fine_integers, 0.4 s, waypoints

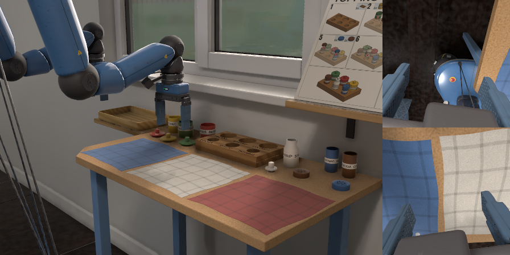R 490 -195 119, 0 0 -100, 10 -99 0, 90. L 492 223 152, 0 0 -100, -10 -99 0, 94. Base. Camera -384 -1199 447, 67 70 -25, 72 -69 -1
49029,-19522,11873,31362,1584,-21,9001,49204,22312,15190,31370,-1576,5,9400,0,0,0

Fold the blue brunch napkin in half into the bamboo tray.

48462,-18571,10165,30897,5585,-10,8400,48537,19189,12913,30927,-5565,-13,8401,-2,-3,1
